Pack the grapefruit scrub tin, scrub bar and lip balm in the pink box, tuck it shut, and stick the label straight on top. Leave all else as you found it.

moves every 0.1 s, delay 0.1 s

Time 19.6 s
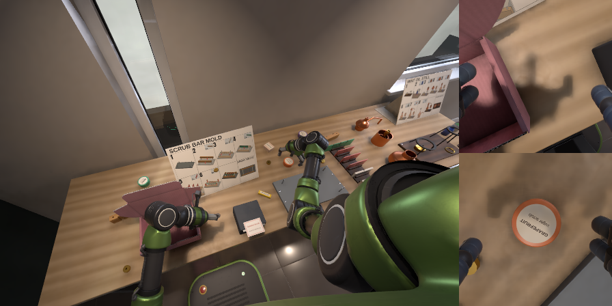C552 R585697394509598516587500451103t500440645i512559647m488559647e564648296 L477676311508591540598501479108t500563646i512438646m488438646e443656210

R500501498 L568504529495505501500
L568504529495505500500
L568505529495505500500
L567507530495505501500
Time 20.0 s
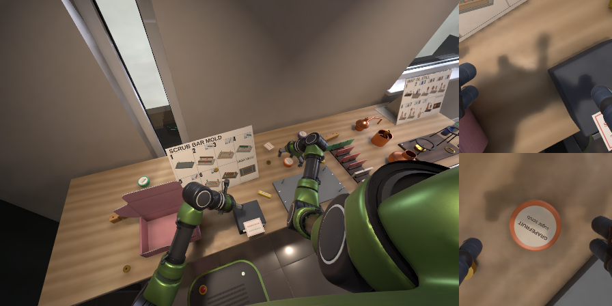C552 R586698394509598517587500451103t500440645i512559647m488559647e564648296 L501678322508594533596501474108t500563646i512438646m488438646e447657231

L567508530495505501500
R499499499 L567510530495505501500
L566513530495505501500
L563518529494506501500
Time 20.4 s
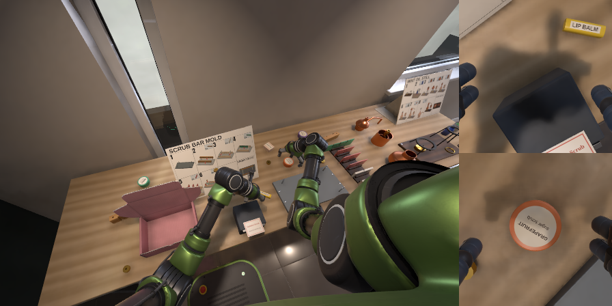C552 R585698394509598517587500451103t500440645i512559647m488559647e564648295 L524682333508596527595501468108t500563646i512438646m488438646e459652249

L555528528494506501500
L544536525494506501500
L527536517
L513530510498502500500
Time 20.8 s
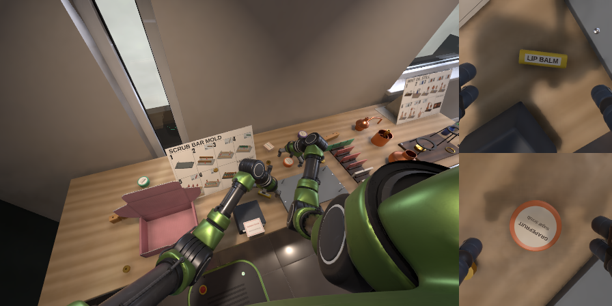C552 R585699394509598517587500451103t500440645i512559647m488559647e564648295 L543692342507598518592501461108t500563646i512438646m488438646e473642265

L503518504
L499508501
hold
hold
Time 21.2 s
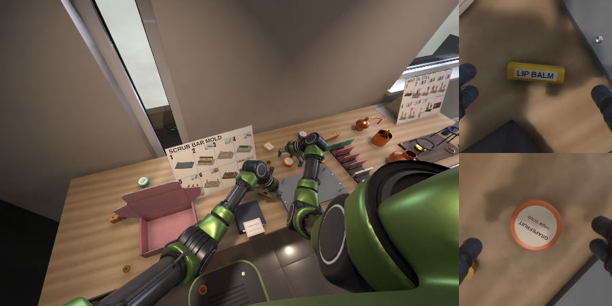C552 R585698394509598517587500451103t500440645i512559647m488559647e564648295 L545698344507598517592500460108t500563646i512438646m488438646e476639270

hold
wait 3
R499498500
hold
hold
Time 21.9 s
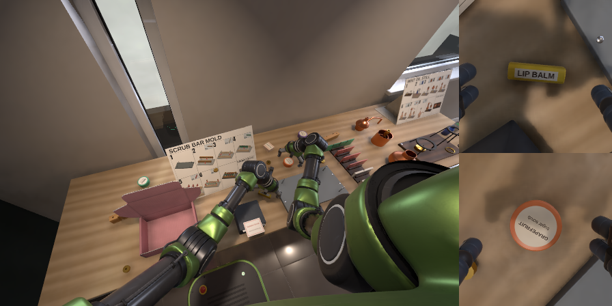C552 R585698394509598517587500451103t500440645i512559647m488559647e564648295 L545699344507598517592500460108t500563646i512438646m488438646e476639270

hold
R501509500t500505500i500496500m500496500 L501509501t500496500i500505500m500505500
R502519502t500513500i500488500m500488500 L502519502t500489500i500512500m500512500
R503525503i500488500m500488500 L502525503t500489500i500513500m500513500
R502522503t500512500i500488500m500488500 L502522503t500489500i500512500m500512500
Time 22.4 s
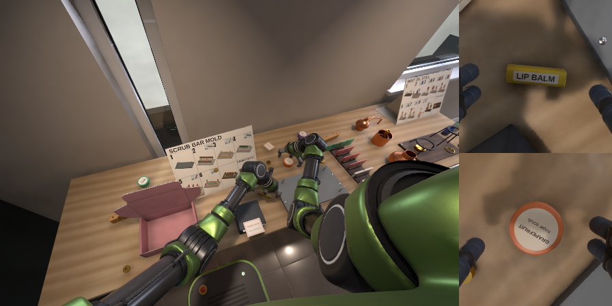C552 R586701395509598517587500451093t500445645i512555647m488555647e564648296 L545701345507598517592500460099t500559646i512443646m488443646e476638271

R501513501t500512500i500488500m500488500 L501513502t500489500i500513500m500513500
Rt500512500i500488500m500488500 Lt500489500i500512500m500512500
Rt500512500i500488500m500488500 Lt500489500i500512500m500512500
Rt500512500i500488500m500488500 Lt500490500i500505500m500505500
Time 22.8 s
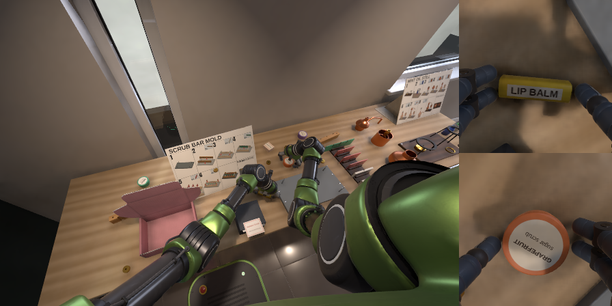C552 R586707395509598517587500451063t500460645i512540647m488540647e564647297 L546708346507598517592500460070t500545646i512458646m488458646e477636272

Rt500511500i500488500m500488500 Lt500501500i500505500m500499500
Rt500512497i500491498m500492498 Lt500487498i500509499m500510499
Rt500525491i500481495m500482495 Lt500474493i500520496m500522496
R500498499t500535485i500473491m500474491 L499497499t500463488i500527493m500530493
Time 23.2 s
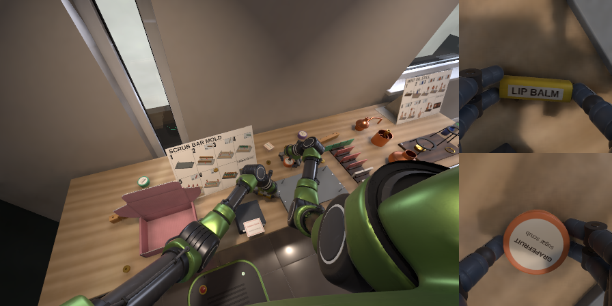C552 R586707396509598517587500451051t500466646i512534647m488533647e565647297 L546708346507598517592500460062t500541646i512463647m488461647e478636272

R500487499t500533487m500474492 L499487499i500522494m500532492
R498475498500499500500t500534487i500469491m500471491 L497475499t500469491i500510498m500533493
R488463491502495500500t500533487m500470491 L488461500499495498500t500478495i500495503m500531495
R474458482503491501500 L476452501498489497500t500485497i500489504m500527496
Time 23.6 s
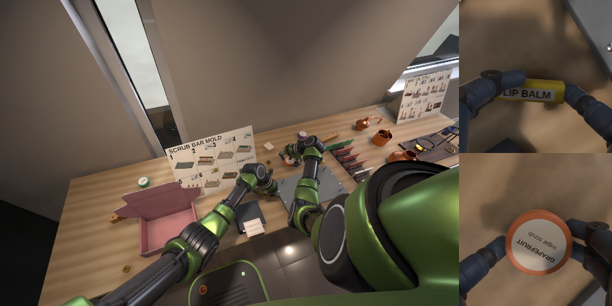C552 R586704395509598517587500451048t500469644i512535647m488534646e564647296 L546704346507598517592500460046t500532643i512483642m488455647e477637272

R457464470503489501500 L458451503498485496500t500490499i500488504m500524497
R445474462503488501500 L443455504498484497500t500494500i500487503m500522497
R437485456503489501500 L432462504498485498500t500496500m500520498
R435490454502490501500 L428466504499486498500i500495501m500519498
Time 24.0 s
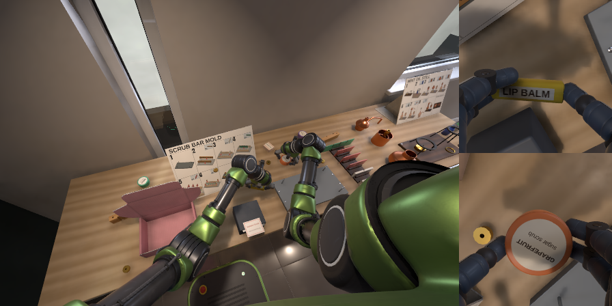C552 R574692387506597521592502462048t500469644i512535647m488534646e559652288 L533688347509598517597496475052t500533645i512474646m488455647e469643267

R435493454502491501500 L427469503499487499500t500493499i500499500m500523497
R435493453501491500500 L426471502499488500500t500488498i500504499m500527495
R435494453501491500500 L426472501499489500500t500486497i500504499m500528495
R435494453501492500500 L425473500500490500500i500502500m500524496
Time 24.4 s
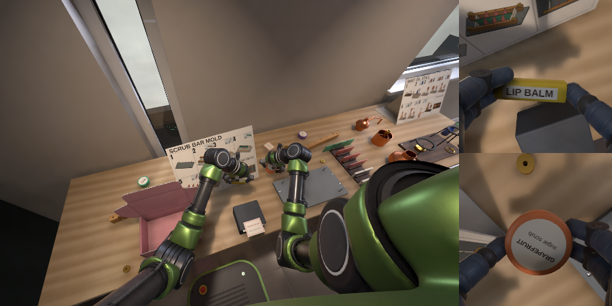C552 R551689372503597525596504473048t500469644i512535647m488534646e552656270 L509676349508598517599493491054t500536645i512472646m488458647e459648262

R435494453501492501500 L424475499501490500500t500486497i500501500m500520497
R436494452501492501500 L424476498501490501500t500487497i500499500m500519497
R436494452501492501500 L424478496501490501500t500488498
R436494452500492500500 L424478495501490501500m500519497
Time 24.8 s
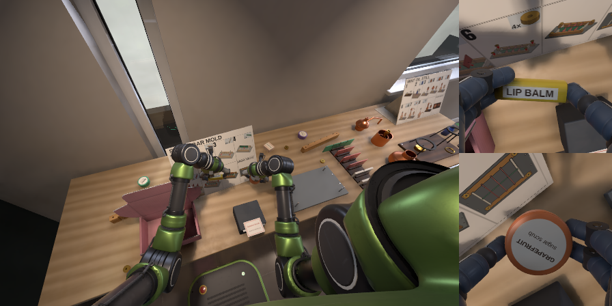C552 R529687355501596526598504482048t500469644i512535647m488534646e550657255 L482667349507598519600492503054t500536645i512472646m488458647e450650260

R436494453500492500500 L423480493501489501500t500488498i500501500m500523496
R436494453500492500500 L423481492501489501500t500487498i500502500m500525496
R436494453500492501500 L423483489503489502500
R435494453500491501500 L424485487504488502500m500522497
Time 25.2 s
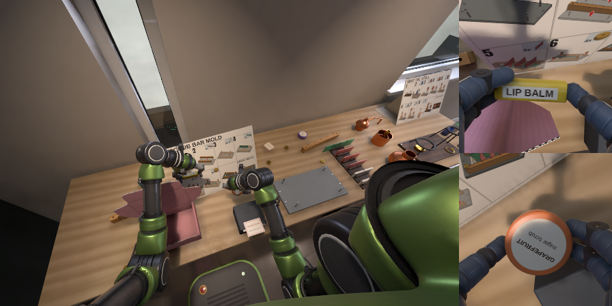C552 R507685339500596527600503492048t500469644i512535647m488534646e555656246 L456660347504598521599493516054t500536645i512472646m488458647e442651258

R435494454500491500500 L424487484506487502500i500501500m500520497
R434494454499490500500 L424490481507487501500
R433495455499490500500 L425492478507487502500
R433497456498489500500 L426495476507488503500t500488498i500499500
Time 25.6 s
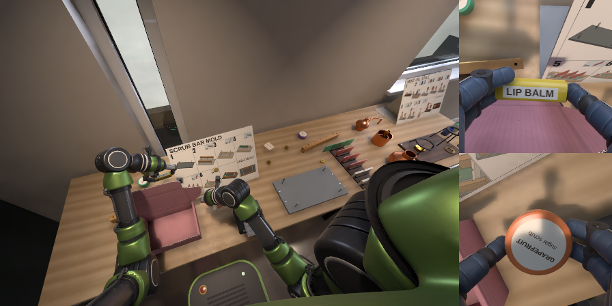C552 R484683323498596527600502502048t500469644i512535647m488534646e559656249 L429655342499596528595492530054t500536645i512473646m488458647e435652254

R432498458498489499500 L427499473507488504500
R431499460497488499500 L428503470507489504500
R429501462496488499500 L429506467507489504500m500521497
R430503464496488499500 L433509465508489504500t500487498i500501500m500522496
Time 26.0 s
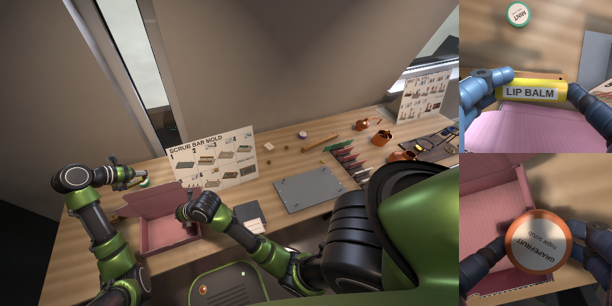C552 R461682308496597524599500516048t500469644i512535647m488534646e551657258 L403655333492593535590492542054t500536645i512472646m488458647e430653247

R438504470496489499500 L442510468509490504500
R450504477496490499500 L454510473509492504500
R469503486 L472506483506495503500m500519497
L488502492503497502500
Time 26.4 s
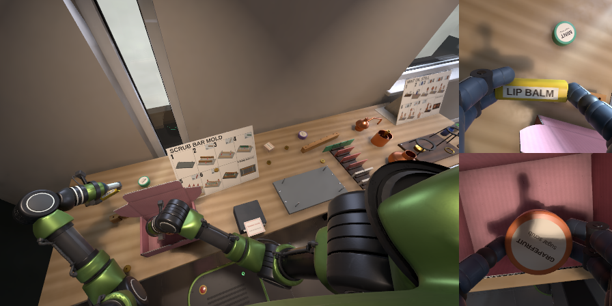C552 R439684297495598520596499529048t500469644i512535647m488534646e536656264 L381658322484588544585490552054t500536645i512473646m488458647e430655239

hold
hold
Lt500488498i500499500m500520497
hold
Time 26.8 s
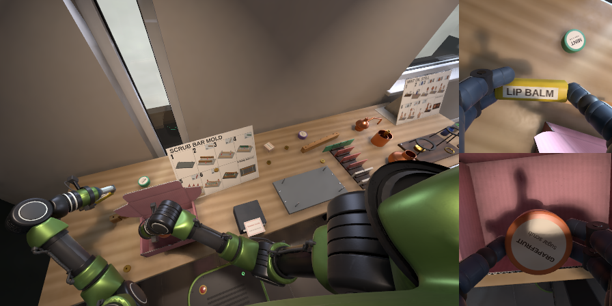C552 R435684295495598518595499531048t500469644i512535647m488534646e533655265 L377659320481587546584490554054t500536645i512473646m488458647e430655237

R500499499t500532488i500469490
L502499500m500522496
L503499500
Lt500487498i500501500
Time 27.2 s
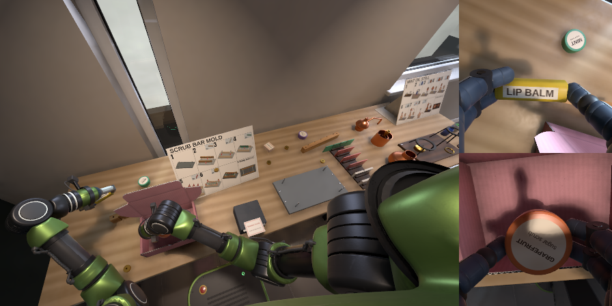C552 R435684295495598518595500531048t500469644i512535647m488534646e533655265 L377659320481587546584490554054t500536645i512472646m488458647e430655237

Lm500521497
hold
Li500499500m500519497
hold
R501504499
R501513499 Lt500488498m500521496
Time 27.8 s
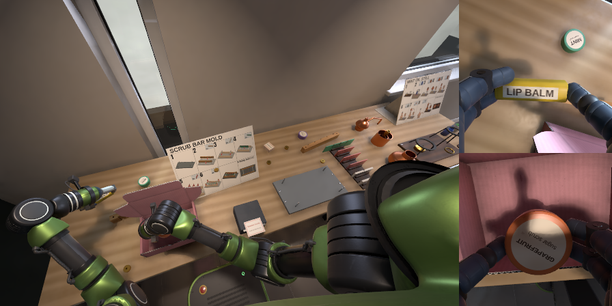C552 R435684295495598518595500531048t500469644i512535647m488534646e533655265 L378659320481587546584490554054t500536645i512472646m488458647e431655237

R501524499 Lt500487498i500501500m500523496
R501532499
R501536499 Lm500521497
R501538499 Lm500519497
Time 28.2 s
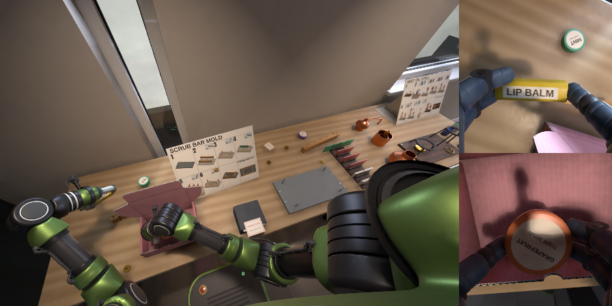C552 R434691295495598518595499531048t500469644i512535647m488534646e534655264 L378659320481587545584490554054t500536645i512473646m488458647e431655237

R501534499500499501500
R502526499
R502518499 Lt500488498i500499500m500520497
R502513499
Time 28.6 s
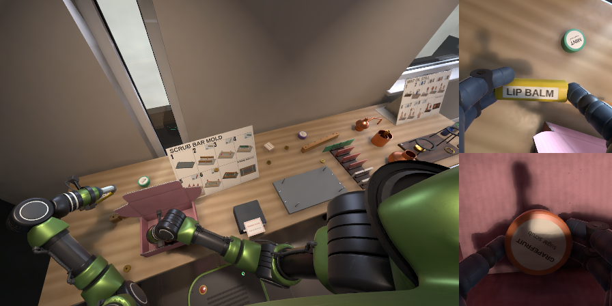C552 R434703295494598518595500532048t500469644i512535647m488533646e536656264 L378659320481587545584490554054t500536645i512472646m488458647e431655237

R501508499
Lm500522496
hold
hold
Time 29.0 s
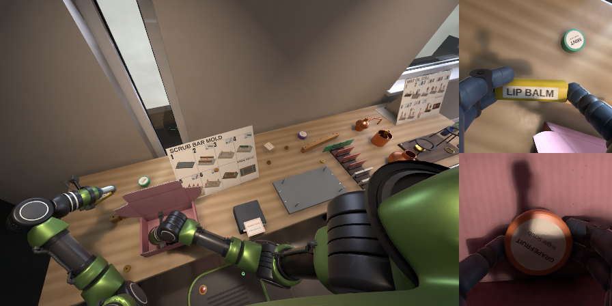C552 R434707295494598518595500532048t500469644i512535647m488533646e536656264 L378659321481587546584490554054t500536645i512472646m488458646e430655237

Rt500517496i500483497m500485497
Rt500499500i500499500m500499500
Rt500499500i500501500m500501500
R501499500t500498500i500503500m500503500
R501487500t500498500i500504500m500504500
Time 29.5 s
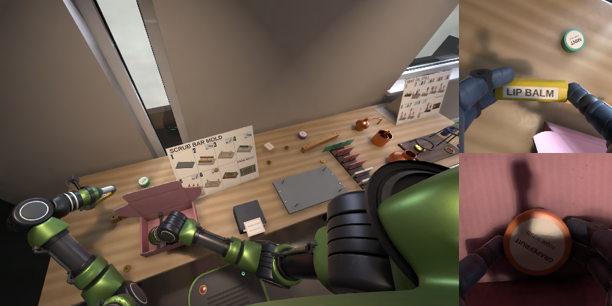C552 R434707295494598518595500532053t500466645i512536647m488535646e536656263 L378659320481587545584490554054t500536645i512472646m488458646e430655237

R501473500t500492500i500508500m500508500
R501457500501501500500t500482500i500515500m500515500
R505450501501503500500t500479501i500518500m500519500
R523450509503509500500i500513500m500514500
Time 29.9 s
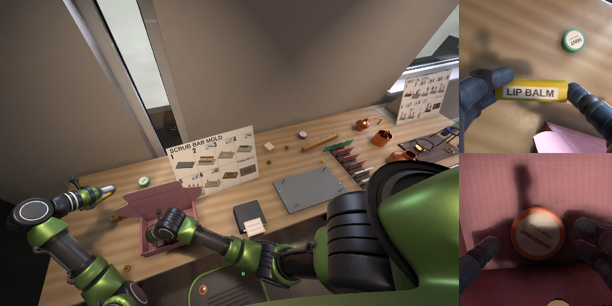C552 R435697295494598518595500531076t500454645i512547647m488546647e536656264 L378659320481587546584490554054t500536645i512472646m488458646e430655237

R544456518504515501500
R561466527505518501500
R569475531505517501500
R573483533504515500500
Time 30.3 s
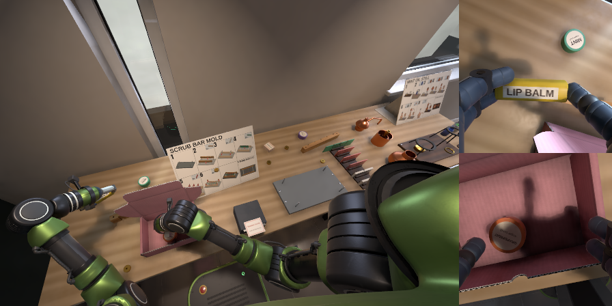C552 R449683302496597523599501515097t500443646i512557647m488556647e543657262 L378659320481587546584490554054t500536645i512472646m488458646e431655237

R573487534504513499500
R573490536503512499500
R573491537503511499500
R573493538503510500500
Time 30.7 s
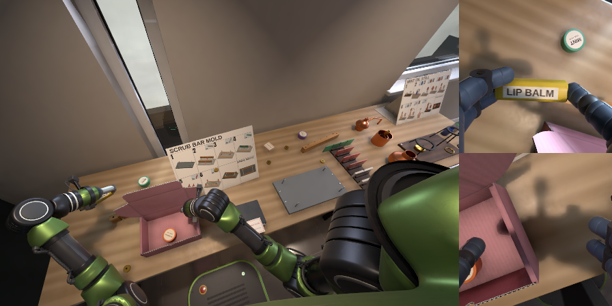C552 R474678315499596527600501500097t500442646i512557647m488556647e557657255 L378659320481587546584490554054t500536645i512472646m488458646e430655237

R572495538503510500500
R571497540503510500500
R571498541503510499500
R570499543503510499500
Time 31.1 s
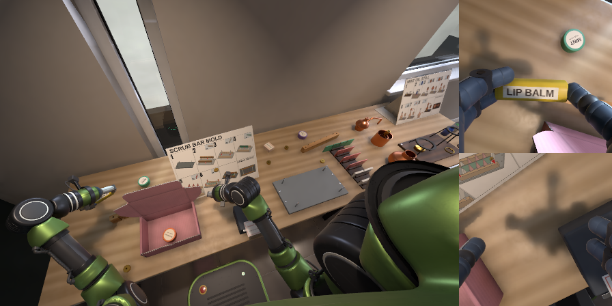C552 R499676329502596529599502488097t500442646i512557647m488556647e561655244 L378659321481587546584490554054t500536645i512472646m488458646e430655237

R569500545502511499500
R568501547502511499500
R567502549502511499500
R565504551502511499500
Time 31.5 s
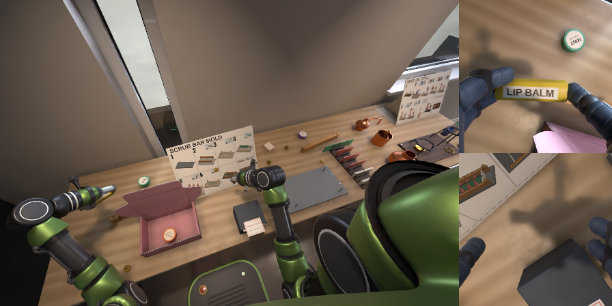C552 R523676345506595531597502475097t500442646i512557647m488556647e554656244 L378659321481587546584490554054t500536645i512472646m488458646e430655237

R563505553502511499500
R559506556502512499500
R556507560502513499500
R550509565502514499500
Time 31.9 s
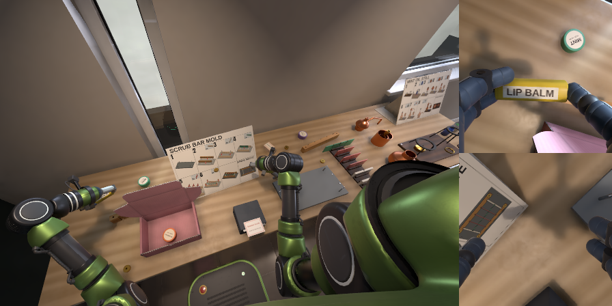C552 R544678363510594532593503463097t500442646i512557647m488556647e550657257 L378659320481587546584490554054t500536645i512472646m488458646e430655237

R544510568502514499500
R535512572502515499500
R525513576502517499500
R512515578502519498500
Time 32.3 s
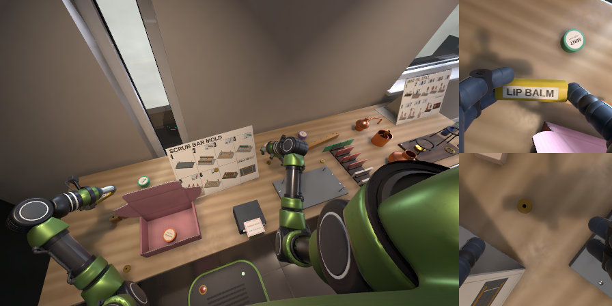C552 R559682387516594530585503447097t500442646i512557647m488556647e553655276 L378659320481587545584490554054t500536645i512472646m488458646e430655237

R500518578501520498500
R491526572501522497500 L500499499
R488533563501523497500
R493534543501517497500
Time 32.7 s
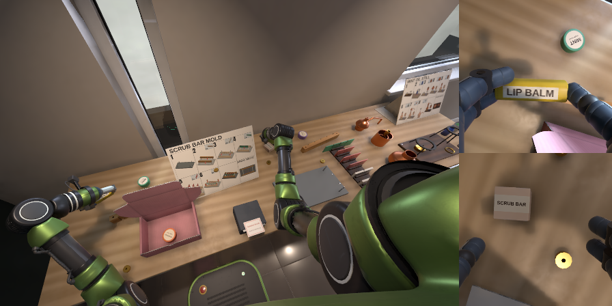C552 R559690414526594525569500427097t500442646i512557647m488556647e553648299 L378659320481587545584490554054t500536645i512472646m488458646e430655237

R500529524
R503518508
hold
hold
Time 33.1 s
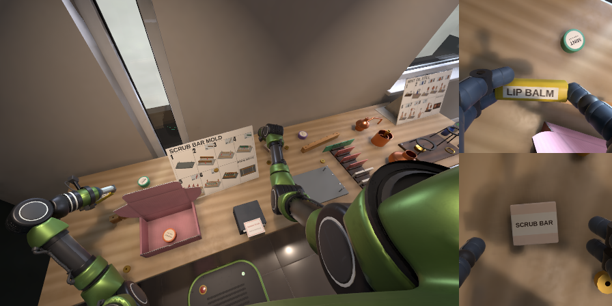C552 R559699422530593522560499420097t500442646i512557647m488556647e551642309 L378658320481587545584490554054t500536645i512472646m488458646e430655236

hold
R500500500
hold
R501501500t500504500i500497500m500496500 L501498497
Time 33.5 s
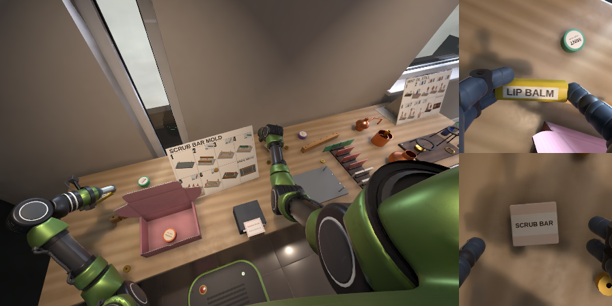C552 R559699422530593522560500420097t500442646i512557647m488556647e551642309 L378659320481587545584490554054t500536645i512472646m488458646e430655237

R504509501t500512500i500489500m500488500 L505492485502500499500
R506517503m500488500 L510485470503499499500
R508521505t500511500i500489500m500488500 L518480455505498499500
R507519504t500512500i500489500m500488500 L525481447506498499500
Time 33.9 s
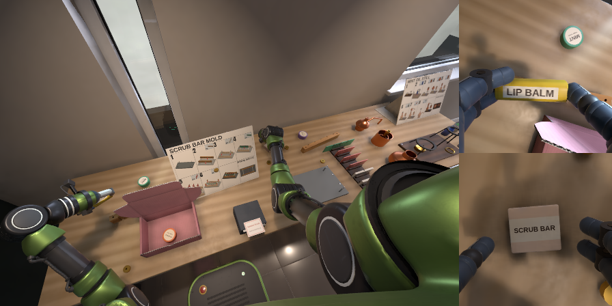C552 R560703423530593522560499420077t500453646i512548647m488546647e552641310 L380655314481586547583488554054t500536645i512472646m488458646e432655234

R505512502t500512500i500489500m500488500 L535491448505499499500
Rt500512500i500488500m500488500 L543504455502501499500
Rt500512500i500488500m500488500 L546523472496503499500
R500499500t500500499i500489500m500495500 L545537488490506499500
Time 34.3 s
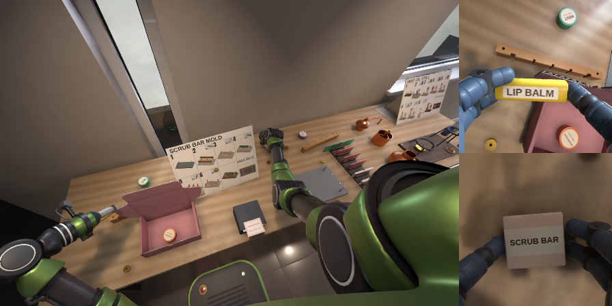C552 R562707424530593522560500420050t500466646i512535647m488533647e552640313 L392653298482584552583485554054t500536645i512472646m488458646e446657223

Rt500507498i500497499m500495499 L536542501489506500500
Rt500521493i500488496m500485496 L527537505490505500500
Rt500534487i500479493m500476493 L515524504
R499497499t500535486i500474492m500473491
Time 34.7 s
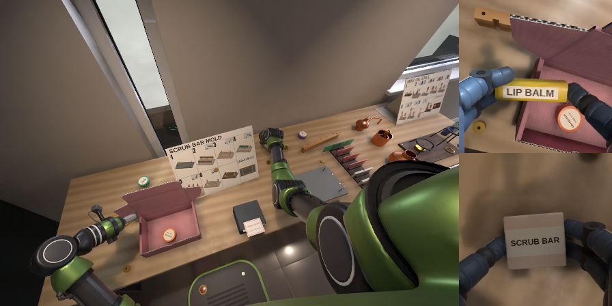C552 R561708425530593522560499420046t500468645i512532647m488532647e552639313 L404667297485589542586491550054t500536645i512472646m488458646e456656215

R500488499i500473491m500471490
R500475497501500501500m500470490
R501460490504498503500
R500451477507495506500i500473492
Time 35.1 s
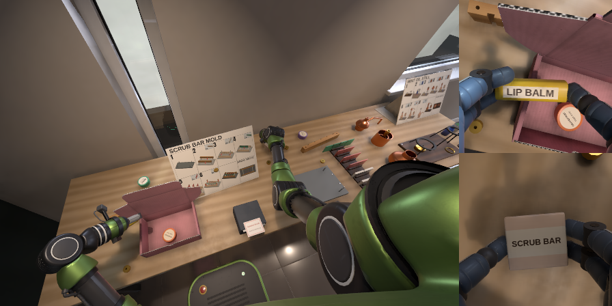C552 R561702424529593523560501420045t500470644i512532646m488532647e552640312 L405669297485590541586492550054t500536645i512472646m488458646e457656213

R498453458508493507500
R495461441509491508500
R489471431507491506500
R484477427506491505500
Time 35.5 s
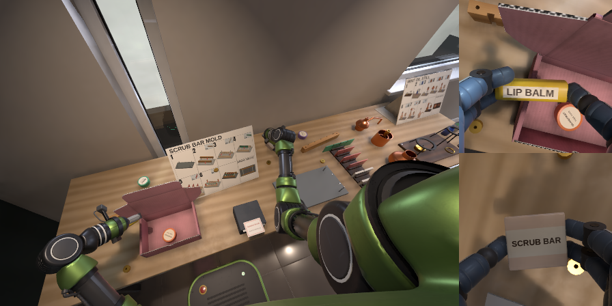C552 R560687410519592534566514426045t500470644i512532646m488532647e553649296 L405668297485590541586492550054t500536645i512472646m488458646e457656213

R477481427505491503500
R473484428504490502500
R467486430503490500500
R463488432502490499500
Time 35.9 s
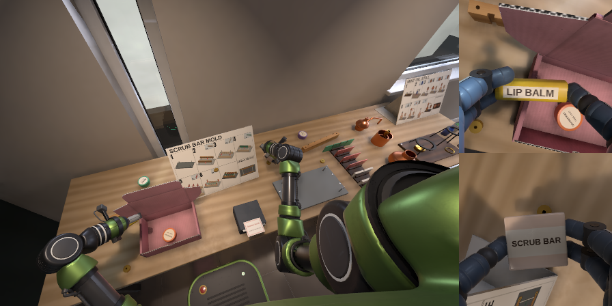C552 R552680385512590542574521436045t500470644i512532646m488532647e551656270 L405669298485590541586492550054t500536645i512472646m488458646e457656214

R457490435501489499500
R454491438500488498500
R450492441499487497500
R447493443498487496500
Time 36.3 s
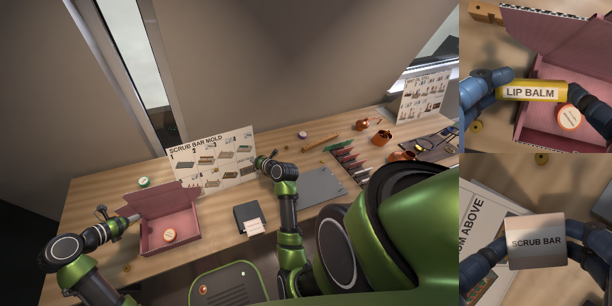C552 R537677363508589545582520446045t500470644i512532646m488532647e550656248 L405669298485590541586491550054t500536645i512472646m488458646e457656214

R444494446497486495500
R442495448496485494500
R440497451495483493500
R440498453493483492500
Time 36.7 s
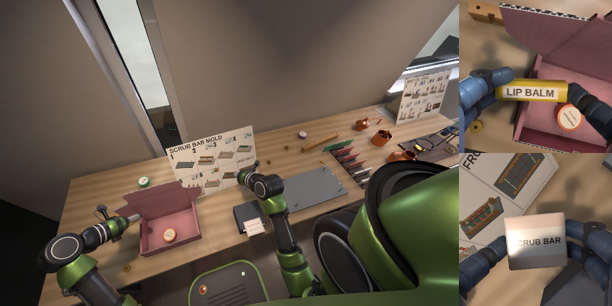C552 R518675344507590543591512460045t500470644i512532646m488532647e557654237 L405669298485590541586491550054t500536645i512472646m488458646e457656214

R446498460493484493500
R455498468493486494500
R472499480495491496500
R486500490
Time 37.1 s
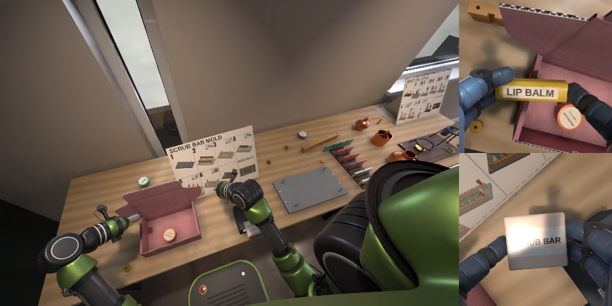C552 R500674331508592538597501477045t500470644i512532646m488532647e563655242 L405669298485590541586491550054t500536645i512472646m488458646e457656214

hold
hold
hold
hold
hold
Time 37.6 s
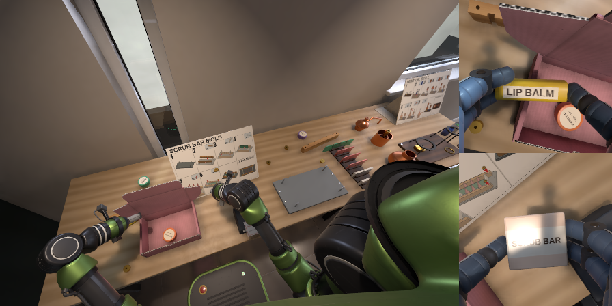C552 R498674330508593536598500479045t500470644i512532646m488532647e562655244 L405669298485590541586491550054t500536645i512472646m488458646e457656214

hold
R501500500
hold
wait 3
B495506500
